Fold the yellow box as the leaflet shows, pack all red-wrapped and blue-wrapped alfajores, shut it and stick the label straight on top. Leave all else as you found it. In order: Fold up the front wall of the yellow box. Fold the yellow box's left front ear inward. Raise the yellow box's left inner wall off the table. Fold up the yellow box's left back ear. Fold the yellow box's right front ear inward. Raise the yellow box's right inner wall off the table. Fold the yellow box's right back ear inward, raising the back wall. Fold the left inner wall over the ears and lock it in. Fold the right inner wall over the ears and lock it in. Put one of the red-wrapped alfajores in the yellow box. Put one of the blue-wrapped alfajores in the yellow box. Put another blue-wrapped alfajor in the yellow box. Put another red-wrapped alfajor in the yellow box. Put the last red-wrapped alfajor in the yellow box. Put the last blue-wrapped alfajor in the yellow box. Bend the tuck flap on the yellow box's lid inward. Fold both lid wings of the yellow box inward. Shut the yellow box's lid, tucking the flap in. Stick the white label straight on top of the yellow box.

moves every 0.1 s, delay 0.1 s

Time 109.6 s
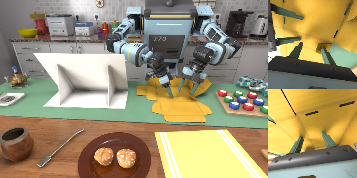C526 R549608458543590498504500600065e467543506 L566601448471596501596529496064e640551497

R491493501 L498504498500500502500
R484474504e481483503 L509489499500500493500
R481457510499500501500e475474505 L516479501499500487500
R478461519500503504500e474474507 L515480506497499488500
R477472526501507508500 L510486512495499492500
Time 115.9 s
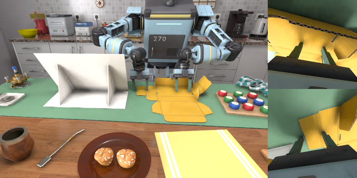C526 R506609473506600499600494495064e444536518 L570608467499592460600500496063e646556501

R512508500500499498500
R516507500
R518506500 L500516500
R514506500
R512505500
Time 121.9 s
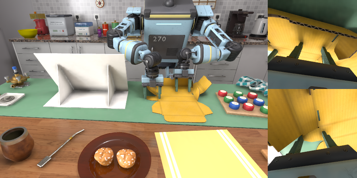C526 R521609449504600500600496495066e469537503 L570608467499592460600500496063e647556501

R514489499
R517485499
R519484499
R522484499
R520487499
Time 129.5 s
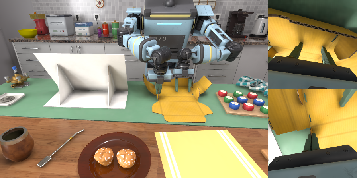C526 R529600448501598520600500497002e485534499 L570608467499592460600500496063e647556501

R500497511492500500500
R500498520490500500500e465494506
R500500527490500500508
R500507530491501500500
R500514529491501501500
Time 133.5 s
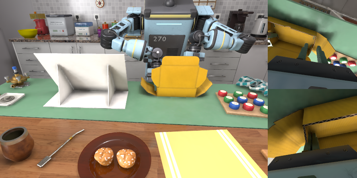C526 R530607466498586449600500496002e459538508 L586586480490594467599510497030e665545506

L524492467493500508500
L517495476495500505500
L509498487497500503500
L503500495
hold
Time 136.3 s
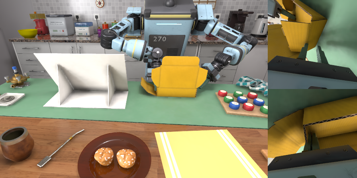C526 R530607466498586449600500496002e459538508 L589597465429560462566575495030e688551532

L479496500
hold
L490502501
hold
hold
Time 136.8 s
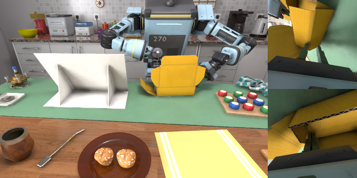C526 R530606466498586449600500495002e458538508 L585595465429559461565576495030e686553530

hold
L489502502501500497500
L488503503500499493500e492504491
L486503505499498488500
L484503507499497484500
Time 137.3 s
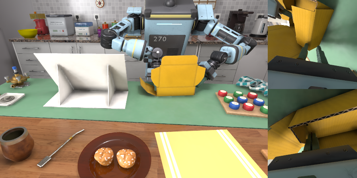C526 R529606466498586449600500495002e458538508 L585596465435564460571570496030e685553529

L483502506499496482500
L491503505498494481500
L496503505498495480497
L495503505498496481508
L495504503498497481500
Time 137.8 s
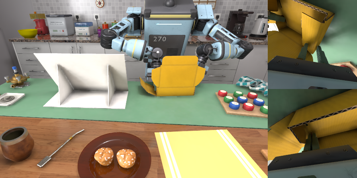C526 R529606466498586449600500496002e458538508 L580596468463580452591542500031e675557520

L495505503498499481500e472500477
L495505502498499481490e471498477
L496506502498499481500
L497510501497500484504
L497515501496500489500
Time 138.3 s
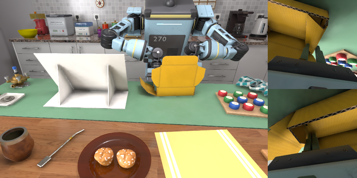C526 R529607466497586449600501496002e459538508 L581597468496583445600507502022e660557508

L498522501497500494500
L501521499498500498500
L502521500
hold
L502517500
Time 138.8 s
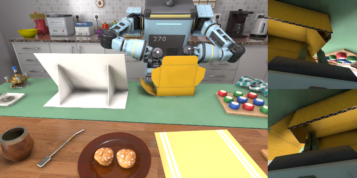C526 R529607466498586449600500496002e459538508 L580601469501579439600501502031e656560508

hold
hold
hold
hold
hold
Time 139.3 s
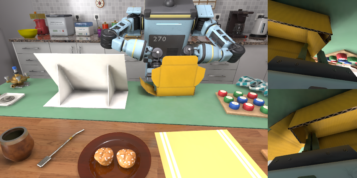C526 R529607466498586449600500496002e459538508 L580601468501579439600501502031e656560508

hold
hold
hold
hold
hold
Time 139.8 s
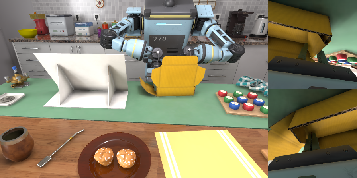C526 R529607466498586449600500496002e458538508 L580602468501580439600500502031e656560508

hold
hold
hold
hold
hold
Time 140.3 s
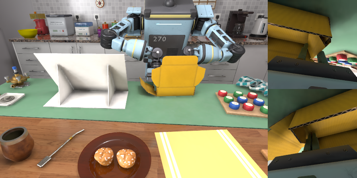C526 R529607466498586449600500496002e458538508 L580603469501580440600500502030e656560508

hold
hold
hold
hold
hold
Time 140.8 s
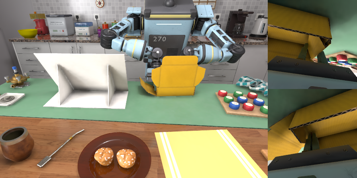C526 R529607466498586449600500496002e458538508 L580603469501580440600500502030e656561508

L503506500500500498500
L505506500498500497500
R499506499 L506506500497499497500
R497507499 L507505500497499497500
L507504500498499497500
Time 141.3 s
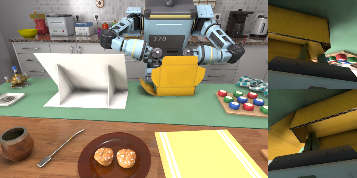C526 R529607466498586449600500497002e458538508 L580604469503577437600498502030e656561508

hold
hold
R500500499500500500500 L500500499500500500500
hold
hold
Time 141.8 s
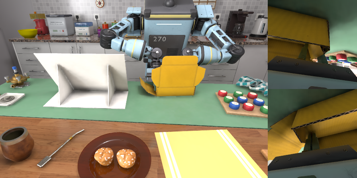C526 R529606466499586450600500498002e458538508 L580604469502576435600499501030e656562509

hold
hold
R500503499 L505501500499499498500
R499505499 L508502500497499497500
R498505499 L510501499496498496500
R497506499 L511501499496498496500
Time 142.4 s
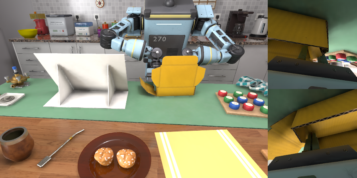C526 R529606466499586449600500498002e458538508 L581604469504575434600497502030e656562509

L513501499497498497500
L516502499498498497500
L518502499
L518502500499498497500
hold
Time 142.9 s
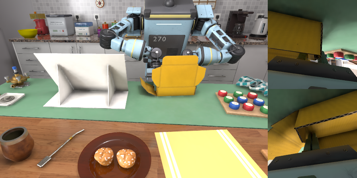C526 R530607466500586449600499500002e457538509 L584604469505571430600495502031e658562511

L513502499
hold
hold
hold
hold
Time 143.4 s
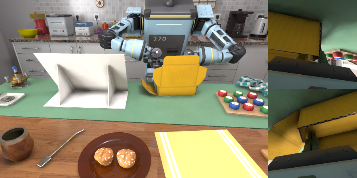C526 R530607466502586449600499501003e457538509 L585604469505571430600495502031e660562511

hold
hold
hold
hold
hold
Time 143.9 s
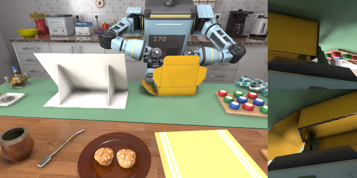C526 R530607466501586449600499501003e457538509 L586605469507571430600494503030e660562511

hold
L505499499
L505500499
L506502499
L508505500
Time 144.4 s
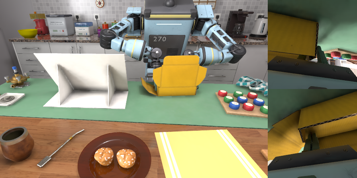C526 R530607466501586449600499501003e457538509 L587605469507571430600493504030e660562511

L508508500
L508511500e503500502
L508515500
L508517500500499497500
L508517500
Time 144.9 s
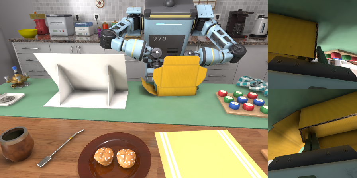C526 R530607466501586449600499501003e458538508 L587606469506571430600495504030e661562512

L507515500
R495505498 L504511500499499498500
R497505499 L499507501498499500500
R498505499 L494503501497499501500
L490500502497500502500
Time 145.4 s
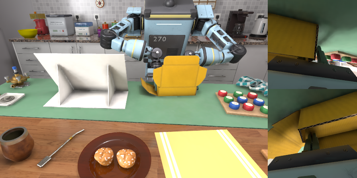C526 R530607466500586448600500500003e458538508 L587606469505573432600497504030e661562512

L492500502
L497502500497499499500
L499502499
hold
R496506499
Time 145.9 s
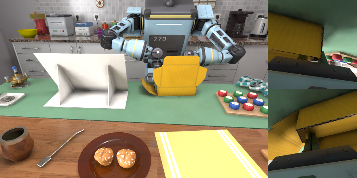C526 R531607466500586449600500499002e458538508 L584606470503572431600500504030e659563512

R495509499 L503500498499499498500
R494511498 L506499497499499496500
R492512498 L508498496499499495500
R490512498 L510498496499500495500
L510499497e506493499
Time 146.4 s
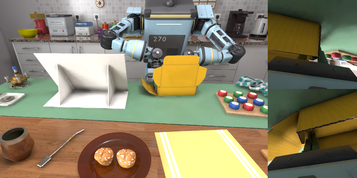C526 R531607467500585447600499500002e458539509 L586605470506571430600495504030e659563511

L511500498
L515500498499499498500
L517501498
L517501498
hold
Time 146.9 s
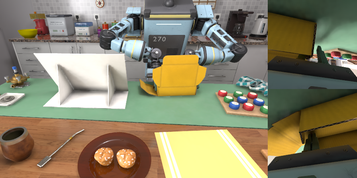C526 R530607466502585447600498501003e457539509 L587604469505571430600495502032e662561512

hold
L515505498
L514508497
L514510497
L514512497
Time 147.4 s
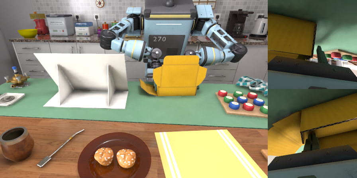C526 R530607466501585447600499501003e458539509 L588605469504571430600496502032e662561512

L513515497
L513517497
L513518497
hold
hold
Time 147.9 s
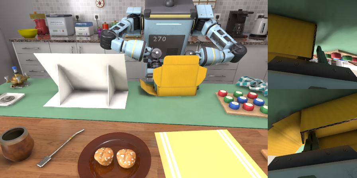C526 R530607467501585447600499501003e458539509 L587605469503570429600497502031e662562513

R492511498 L513516497
hold
hold
hold
hold
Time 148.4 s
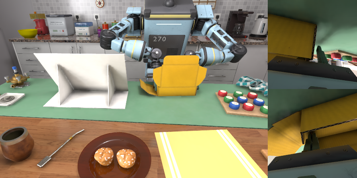C526 R530607467501584446600499501003e458539509 L587606469504571429600497502031e662562513

hold
hold
hold
hold
hold
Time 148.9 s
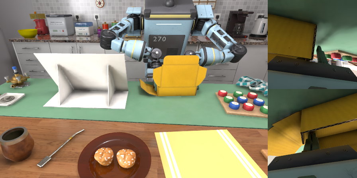C526 R530607467501584446600499501003e458539509 L587606469504571429600497502031e662562513

hold
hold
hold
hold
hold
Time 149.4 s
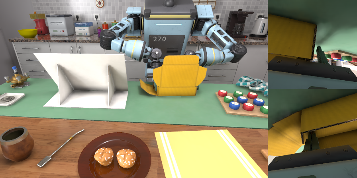C526 R530607467501584446600499501003e458539509 L587606469504571429600497502031e662562513

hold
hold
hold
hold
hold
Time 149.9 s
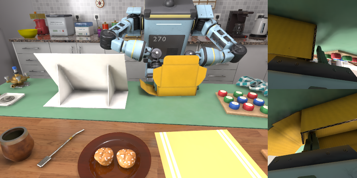C526 R530607467501584446600499501003e458539509 L587606469504571429600497502031e662562513

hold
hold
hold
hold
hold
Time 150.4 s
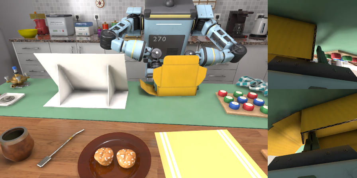C526 R530607467501584446600499501003e458539509 L587606469504571429600497502031e662562513

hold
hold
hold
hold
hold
